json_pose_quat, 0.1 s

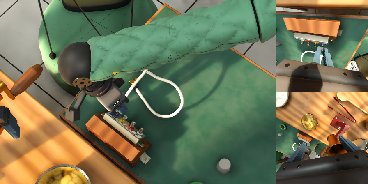R 758 -121 1107, 0 0 -100, 0 -100 0, 110. L 615 96 819, 6 28 -96, -80 -56 -21, 11. Camera 1021 157 1812, -40 -1 -92, 8 100 -5
{"right": {"position": [0.758, -0.121, 1.107], "rotation": [0.001, 1.000, 0.000, -0.001], "gripper": 0.110}, "left": {"position": [0.615, 0.096, 0.819], "rotation": [0.139, -0.881, 0.450, 0.037], "gripper": 0.011}}

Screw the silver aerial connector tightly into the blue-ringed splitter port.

{"right": {"position": [0.759, -0.121, 1.107], "rotation": [0.001, 1.000, 0.000, 0.000]}, "left": {"position": [0.614, 0.096, 0.817], "rotation": [0.313, -0.770, 0.555, -0.035], "gripper": 0.000}}
